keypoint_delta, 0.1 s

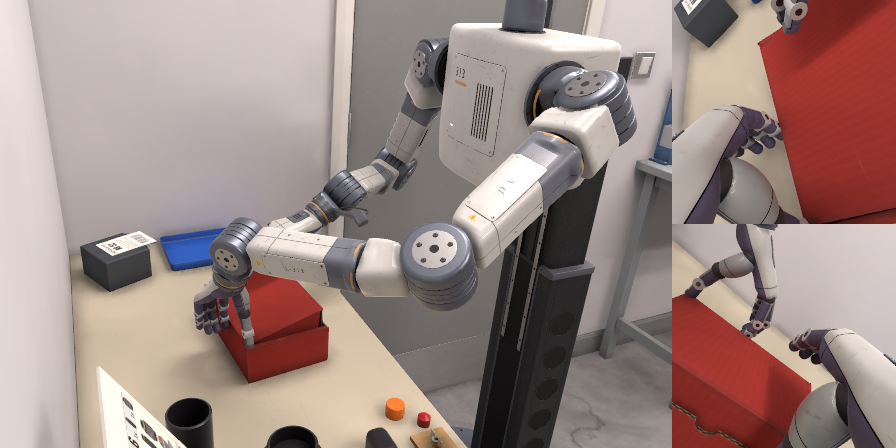R -99 593 1071, -32 93 -20, -78 -38 -49, 96, tips 19 -19 118, 21 115 119, 4 116 120, -12 116 116, -28 113 96. L -160 633 912, 15 98 -11, 62 -19 -76, 85, tips 15 3 124, 22 -97 125, 4 -97 125, -12 -98 122, -28 -98 106. Base. Camera 710, 2 41 91, 100 -4 0

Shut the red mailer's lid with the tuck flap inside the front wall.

R519505490527496515517522515t497498499i500500500m500500500r500500500l500500500 L503508498488505515507496493t498488502i502501500m500500500r500500500l499499500 B500500500
